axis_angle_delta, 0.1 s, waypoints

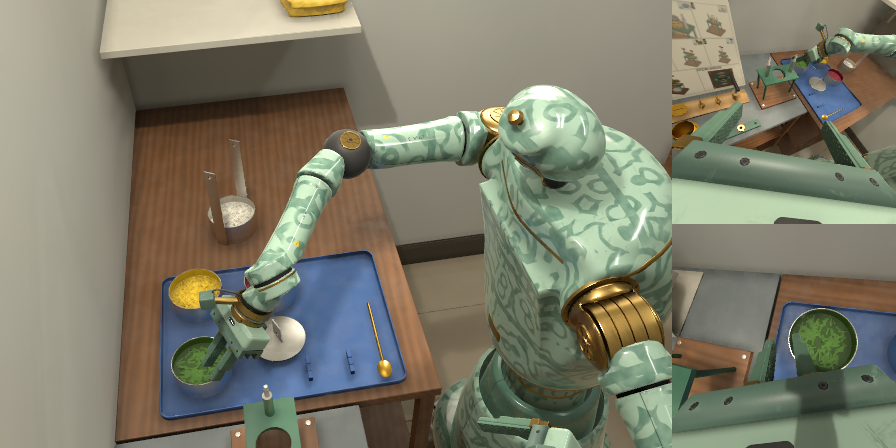R 713 45 97, 60 21 -77, 34 -94 0, 24. L 390 404 305, 62 -56 -55, -62 -78 8, 110. Base. Camera 623 749 1112, -13 -70 -70, -98 20 -2

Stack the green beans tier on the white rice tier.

right position: 0.6 -0.2 -3.8
left position: 0.0 0.0 0.0; rotation: -0.49 -0.27 -0.83 0.1
base: 0.0 0.0 0.0
